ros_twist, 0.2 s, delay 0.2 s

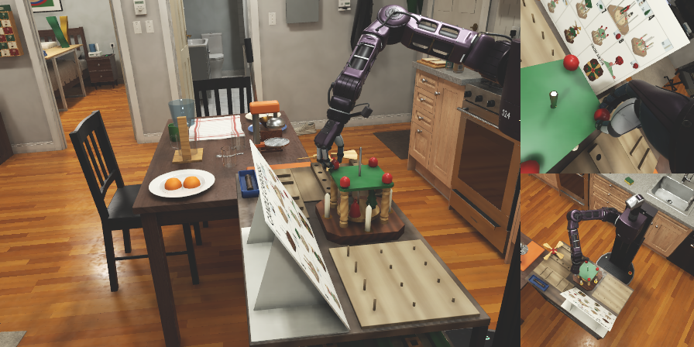R 524 -139 167, -24 -10 -96, 89 36 -26, 18, tips 13 23 104, 21 53 105, 5 55 106, -8 36 47, -18 35 43. Base. Camera 792 912 617, -5 -91 -40, -100 8 -5

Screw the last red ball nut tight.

twist: {linear: {x: 0.003, y: -0.007, z: 0.005}, angular: {x: 0.01, y: -0.03, z: -2.24}}
gripper: {position: 0.004}
thumb: {thumb_x: 0.000, thumb_y: 0.000, thumb_z: 0.000}
index: {index_x: 0.000, index_y: 0.000, index_z: 0.000}
middle: {middle_x: 0.000, middle_y: 0.000, middle_z: 0.000}
ring: {ring_x: 0.000, ring_y: 0.000, ring_z: 0.000}
little: {little_x: 0.000, little_y: 0.000, little_z: 0.000}
cmd_vel: {linear: {x: 0.000, y: 0.000}, angular: {z: 0.00}}
